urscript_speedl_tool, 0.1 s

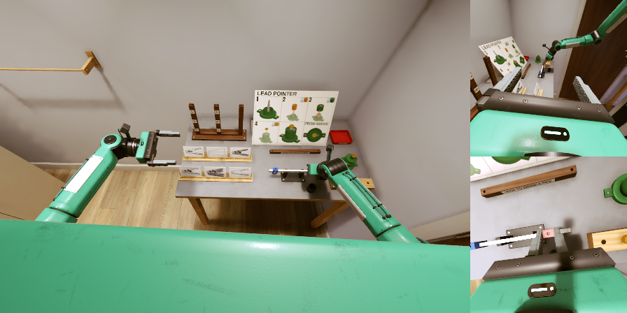R 375 826 454, 2 88 48, 100 0 -2, 23. L -220 582 410, 100 7 3, 3 6 -100, 110. Base. Camera 911, 0 84 54, 100 0 0

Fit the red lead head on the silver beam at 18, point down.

speedl(in_tool([0.000, 0.000, 0.000, 0.00, 0.00, 0.00]), a=5) # right
rq_move(172) # right
speedl(in_tool([0.000, 0.000, 0.000, 0.00, 0.00, 0.00]), a=5) # left
rq_move(0) # left
set_base([0.000, 0.000, 0.00])
